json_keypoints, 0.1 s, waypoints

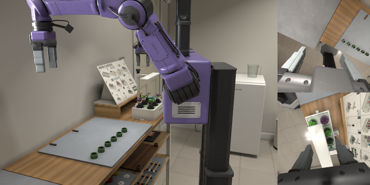R 253 -668 368, -1 0 -100, 92 -39 -1, 60. L 545 218 484, 0 0 -100, 0 -100 0, 94. Base. Camera 155 1105 613, 7 -97 -24, -100 -7 -1
{"right": {"points": [254.3, -667.2, 487.7, 215.5, -652.3, 368.2, 289.5, -683.2, 367.2]}, "left": {"points": [545.2, 217.6, 604.0, 545.3, 160.6, 484.0, 545.2, 274.6, 484.0]}, "base": [0.0, 0.0, 0.000]}

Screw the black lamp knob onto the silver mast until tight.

{"right": {"points": [253.0, -667.3, 487.8, 214.6, -651.8, 368.3, 288.3, -683.3, 367.4]}, "left": {"points": [544.6, 218.1, 604.3, 544.8, 161.1, 484.3, 544.8, 275.1, 484.3]}}
